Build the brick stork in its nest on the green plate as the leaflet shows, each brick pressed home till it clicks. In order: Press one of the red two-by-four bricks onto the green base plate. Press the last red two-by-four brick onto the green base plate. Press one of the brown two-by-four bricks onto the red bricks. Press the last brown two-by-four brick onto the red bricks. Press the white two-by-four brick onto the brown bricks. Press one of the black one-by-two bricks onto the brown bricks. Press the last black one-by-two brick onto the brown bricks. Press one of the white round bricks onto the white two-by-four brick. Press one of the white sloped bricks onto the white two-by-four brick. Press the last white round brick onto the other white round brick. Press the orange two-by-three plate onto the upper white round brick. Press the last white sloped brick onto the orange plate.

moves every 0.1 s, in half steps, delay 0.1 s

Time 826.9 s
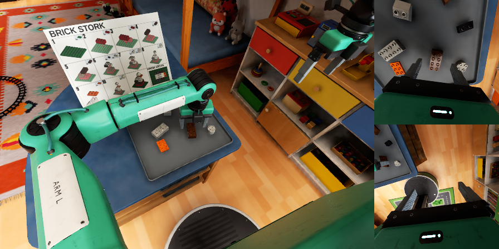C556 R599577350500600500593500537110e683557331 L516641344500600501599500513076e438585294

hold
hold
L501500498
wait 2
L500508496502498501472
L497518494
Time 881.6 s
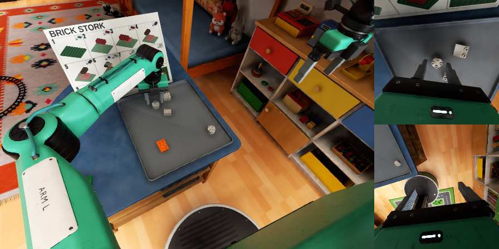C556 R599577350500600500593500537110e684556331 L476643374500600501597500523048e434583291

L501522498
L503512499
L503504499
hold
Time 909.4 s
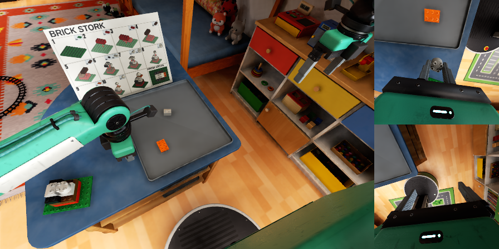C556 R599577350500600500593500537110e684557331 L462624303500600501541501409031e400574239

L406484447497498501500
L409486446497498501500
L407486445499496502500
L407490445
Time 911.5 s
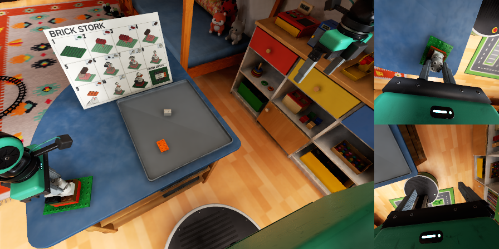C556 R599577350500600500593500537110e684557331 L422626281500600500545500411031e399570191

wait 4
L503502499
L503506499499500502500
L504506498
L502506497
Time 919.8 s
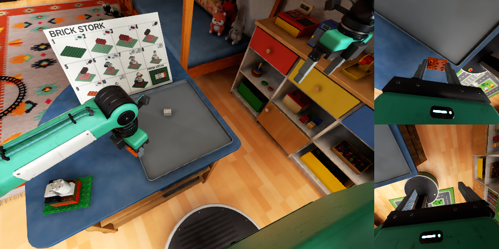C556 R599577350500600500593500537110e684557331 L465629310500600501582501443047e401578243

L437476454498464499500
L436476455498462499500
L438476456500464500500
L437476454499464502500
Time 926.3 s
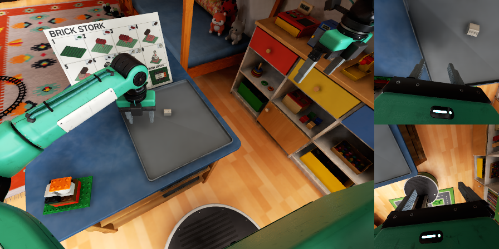C556 R599577350500600500593500537110e684557331 L470629341500600499599500511060e414580269

L563524581
L562528576502504501500
L551528563
L539526548503502499500
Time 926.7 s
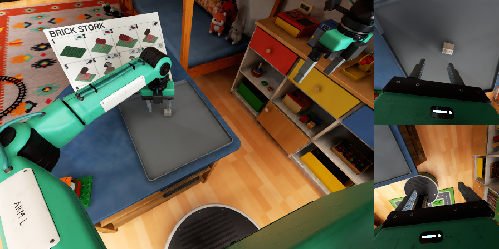C556 R599577350500600500593500537110e684557331 L484635359500600500600500508060e428582286

L521524527
L508522507
L501512498
L501502498502500501500
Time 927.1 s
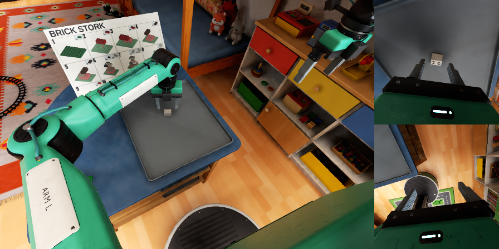C556 R599577350500600500593500537110e683557331 L490641366500600500600500507060e434585291

hold
hold
hold
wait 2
L503508499500500500488
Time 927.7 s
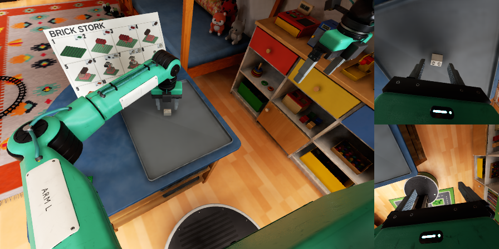C556 R599577350500600500593500537110e684557331 L489641366500600501600500507060e434585291

L502518501
L500524500e507508504
L501526498
L501520498
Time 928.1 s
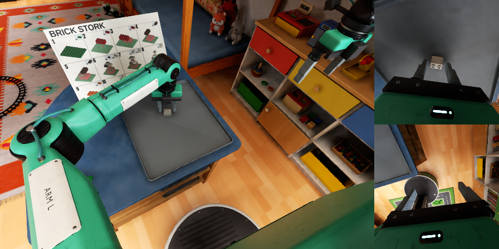C556 R599577350500600500593500537110e684557331 L489645366500600501600500507048e435586291

L503512499
L503504499
hold
hold
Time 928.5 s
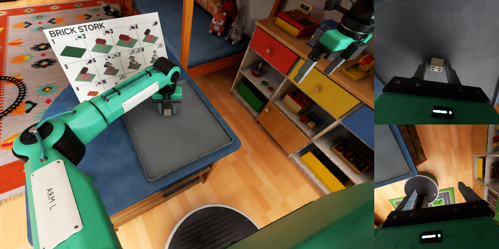C556 R599577350500600500593500537110e684557331 L489648366500600501600500507048e435588290

L501500498500500500472
hold
hold
hold
hold
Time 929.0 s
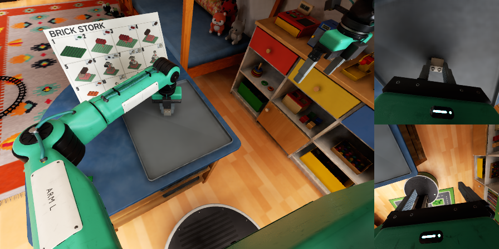C556 R599577350500600500593500537110e684557331 L489648366500600501600500507031e435588290

hold
L503486499
L500472496500502500500
L491452483500506500500
L479440469500514500500
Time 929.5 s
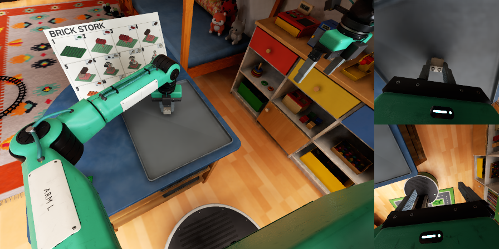C556 R599577350500600500593500537110e684556331 L489645366500600501600500507031e434587290

L460442449499524502500
L449452433499534502500
L442462424500538500500e436480435
L440468421498538499500e438482428
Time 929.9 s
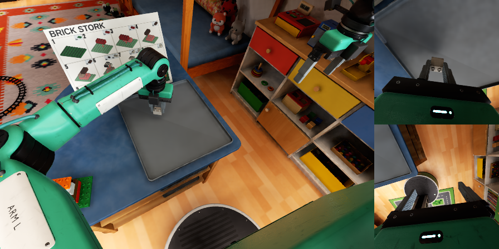C556 R599577350500600500593500537110e684557331 L480632354500600502599500486031e424581282

L438474420497538501500e441482423
L438476420497538501500
L438476420499538502500
L437476419499540502500
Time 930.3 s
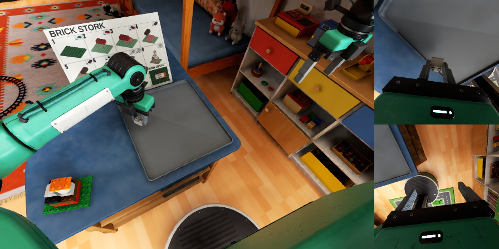C556 R599577350500600500593500537110e684557331 L468627339500600501593500462031e411577265

L437478419499540502500
L438478420498538499500
L438476420498538499500
L438476420499538502500
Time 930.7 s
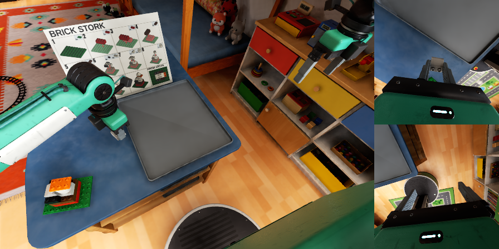C556 R599577350500600500593500537110e684557331 L452622319501600501575500434031e401574244

L438476420499538502500
L439476418499538502500e487482400
L438478420499538502500
L438480420500538500500
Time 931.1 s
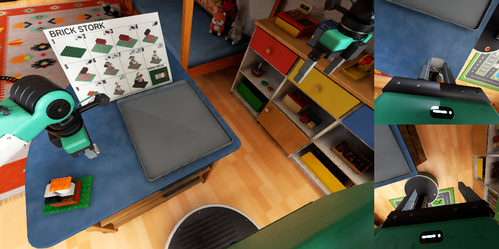C556 R599576350500600500593500537110e684557331 L438617301500600501553501415031e397571221

L438486420500538500500
L444492425499536502500
L457504440499532502500
L469516458499524502500
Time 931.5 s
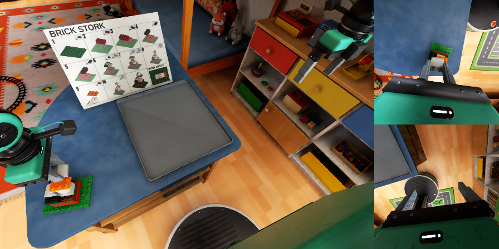C556 R599576350500600500593500537110e684557331 L426615287500600501530501405031e398569198

L484522476499514502500
L496520491
L501510498500500500500
hold
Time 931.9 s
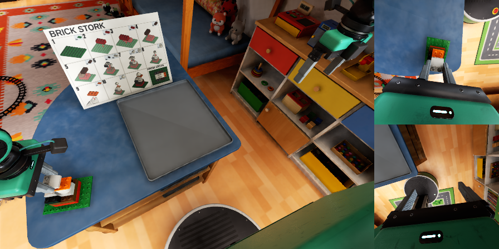C556 R599577350500600500593500537110e684557331 L422619281500600500519500402031e399569190

hold
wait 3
L503504499
L503506499497500501500
L503506499
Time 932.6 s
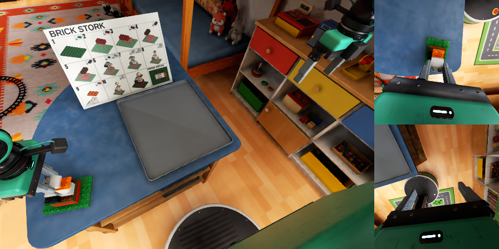C556 R599577350500600500593500537110e684557331 L422619281500600500519500402031e399569190

L503506499
L501506498
L501506498
L501510498
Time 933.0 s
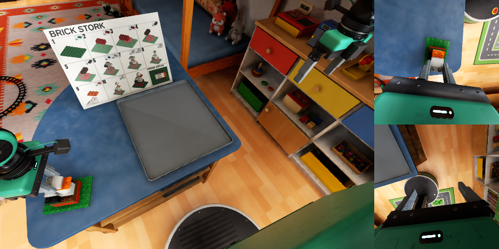C556 R599577350500600500593500537110e684557331 L422621281500600499519499402031e399569191

L501514498
L503518499
L503518499
hold
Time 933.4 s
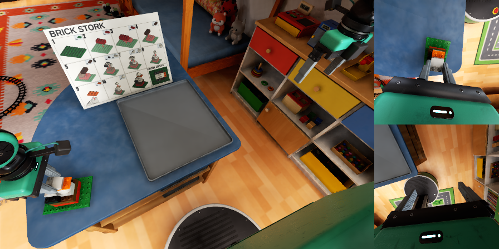C556 R599577350500600500593500537110e684557331 L422622281500600499519499402031e399569191

hold
L501510498
L501502498
hold
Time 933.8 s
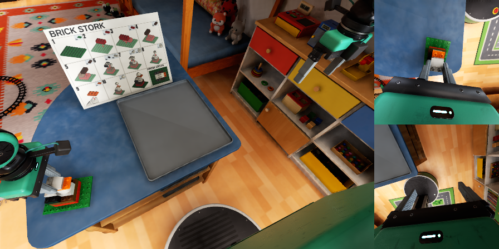C556 R599577350500600500593500537110e684557331 L422622281500600499519499402031e399569191

hold
L503498499
hold
hold
hold
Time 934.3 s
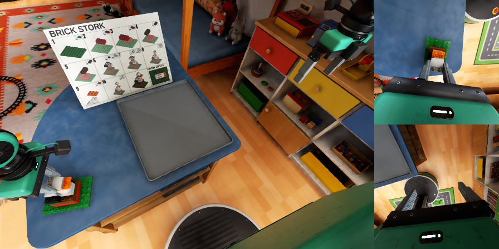C556 R599577350500600500593500537110e684557331 L422622281500600499519499402031e399569191

L503498499500500500514
L503498499500500500513
hold
hold
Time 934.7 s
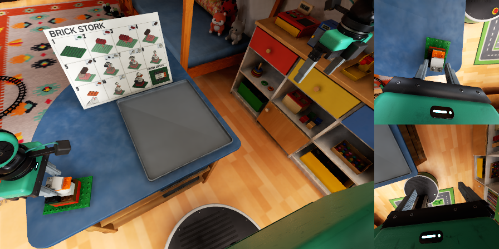C556 R599577350500600500593500537110e684557331 L422622281500600499519499402044e399569191

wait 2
L501492498500500500536
L501482498
L503462499
L503444499
L498426499
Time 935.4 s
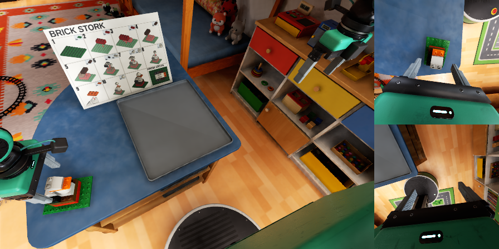C556 R599577350500600500593500537110e684557331 L421618281500600499519499402080e399569191

L493418496
L482432494
L472456493
L472480493
